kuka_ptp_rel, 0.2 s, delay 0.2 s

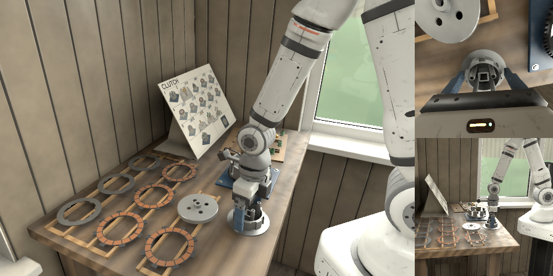R joints 54 18 143 0 19 1, 248 -257 22, 0 -1 -100, -81 -58 0, 93. Torso joints 504. Base. Camera 540 220 507, -31 -84 -44, -94 34 1

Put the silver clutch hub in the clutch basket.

PTP_REL {A1 -0.01, A2 0.00, A3 -0.05, A4 -0.02, A5 0.07, A6 0.07}
GRIP(50.8)
